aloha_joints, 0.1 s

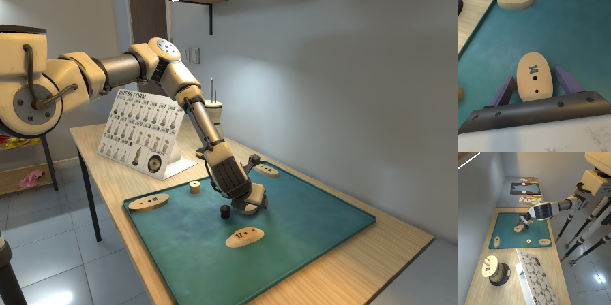R joints -33 101 129 123 -40 -81 43, 721 -23 22, 60 37 -71, 52 -85 0, 83. Torso joints 681. Base. Camera 280 -532 447, 54 76 -37, 82 -57 2
[-0.583, 1.766, 2.245, 2.151, -0.694, -1.422, 0.742, 0.76, 0.681, 0.000, 0.000, 0.000]

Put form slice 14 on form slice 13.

[-0.583, 1.766, 2.245, 2.151, -0.695, -1.423, 0.743, 0.76, 0.681, 0.000, 0.000, 0.000]
